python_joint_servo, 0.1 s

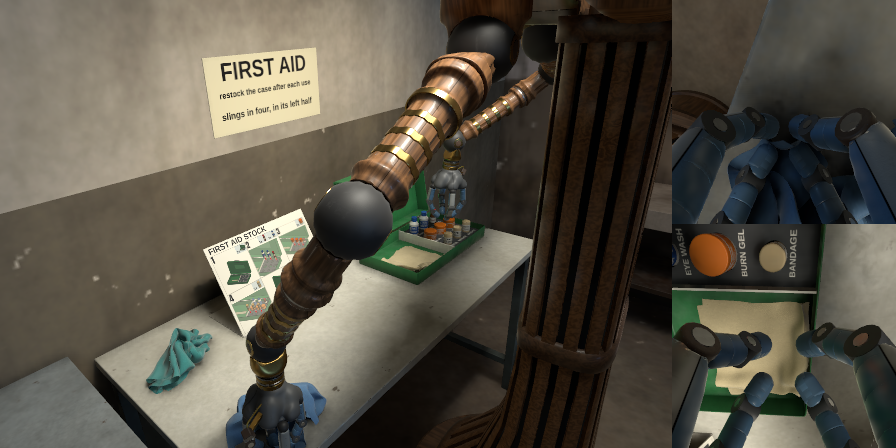R joints 86 78 -134 118 54 -55 -83, 423 -431 996, 6 5 -100, -63 77 0, 38, tips 0 -29 179, 29 0 179, 0 28 179, -28 0 179. L joints 91 68 -142 84 60 -41 -98, 348 624 819, -2 5 -100, 45 89 4, 22, tips 0 20 179, 20 0 180, 1 -21 179, -20 1 178. Torso joints 648. Base. Camera -231 1122 1678, 56 -73 -40, -81 -59 -5
right.servo_j([1.497, 1.366, -2.334, 2.053, 0.946, -0.965, -1.440])
right.gripper.move(0.038)
right.move_thumb(0.000, -0.029, 0.179)
right.move_index(0.029, 0.000, 0.179)
right.move_middle(0.000, 0.028, 0.179)
right.move_ring(-0.028, 0.000, 0.179)
left.servo_j([1.583, 1.195, -2.481, 1.462, 1.045, -0.719, -1.704])
left.gripper.move(0.022)
left.move_thumb(0.000, 0.020, 0.179)
left.move_index(0.020, 0.000, 0.180)
left.move_middle(0.001, -0.021, 0.179)
left.move_ring(-0.020, 0.001, 0.178)
torso.move(0.648)
base.move(0.000, 0.000, 0.000)

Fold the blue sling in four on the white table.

right.move_index(0.028, 0.000, 0.179)
left.servo_j([1.579, 1.189, -2.481, 1.460, 1.039, -0.724, -1.696])
left.gripper.move(0.013)
left.move_thumb(0.000, 0.015, 0.178)
left.move_index(0.014, 0.000, 0.179)
left.move_middle(0.000, -0.016, 0.179)
left.move_ring(-0.016, 0.000, 0.178)
